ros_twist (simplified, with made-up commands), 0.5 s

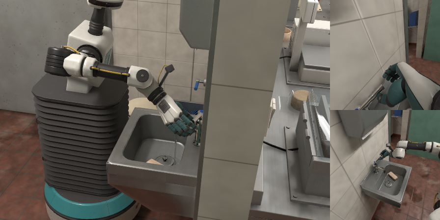R 597 -488 270, 72 27 -64, 34 -94 -1, 45, tips 14 16 124, 21 76 125, 4 76 125, -13 77 122, -27 79 109. Camera 711 -1674 1059, -15 84 -53, 98 20 3

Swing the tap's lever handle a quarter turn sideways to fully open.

twist: {linear: {x: 0.020, y: -0.008, z: 0.002}, angular: {x: 0.00, y: -0.01, z: 0.06}}
gripper: {position: 0.030}
thumb: {thumb_x: 0.003, thumb_y: 0.004, thumb_z: -0.001}
index: {index_x: 0.000, index_y: 0.000, index_z: 0.000}
middle: {middle_x: 0.000, middle_y: 0.000, middle_z: 0.000}
ring: {ring_x: 0.000, ring_y: 0.000, ring_z: 0.000}
little: {little_x: 0.000, little_y: 0.000, little_z: 0.000}
